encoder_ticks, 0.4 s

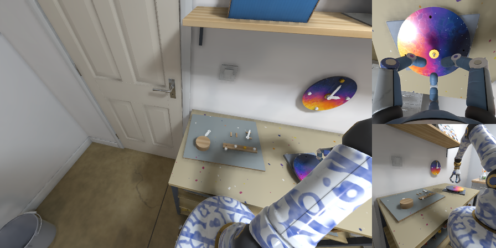R joints 34 35 -15 84 10 62 -35, 437 -360 103, 0 0 -100, 96 -26 0, 33, tips 0 -25 133, 21 12 133, -21 12 133. Torso joints 523. Base. Camera 17 171 686, 65 17 -74, 25 -97 0
2431,2450,1879,3007,2158,2750,1647,33,0,-25,133,21,12,133,-21,12,133,523,0,0,2048

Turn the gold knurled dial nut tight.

2446,2451,1901,3011,2143,2742,1462,33,0,-25,133,21,12,133,-21,12,132,523,0,0,2048
